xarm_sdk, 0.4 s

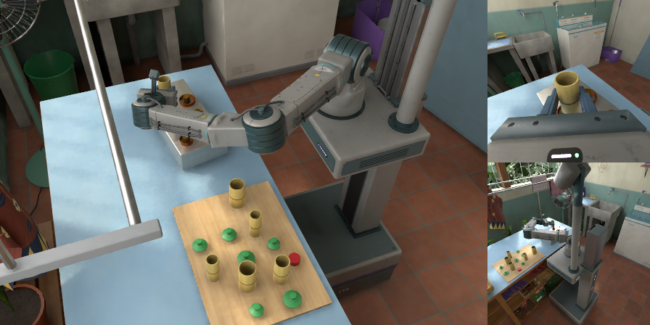R 549 -229 965, -40 -84 -37, -90 43 1, 37. Base. Camera 712 947 1896, -23 -63 -74, -94 34 0
arm.set_servo_cartesian([548.8, -229.1, 965.2, 179.1, -68.2, -114.3])
arm.set_gripper_position(290)
base.move(0.0, 0.0, 0.0)

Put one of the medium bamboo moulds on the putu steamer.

arm.set_servo_cartesian([555.6, -245.7, 955.9, 179.7, -69.6, -115.9])
arm.set_gripper_position(4)
base.move(0.1, 0.0, 0.0)
